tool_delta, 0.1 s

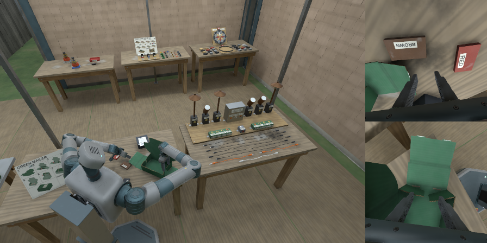R -161 1386 1008, 0 100 0, -44 0 -90, 69. L -550 1434 1166, 20 88 42, -90 0 43, 48. Base. Camera 1474, -1 65 76, 100 1 0

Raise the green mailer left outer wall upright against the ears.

R501503509500500500501 L502493505501500499501 B500500500
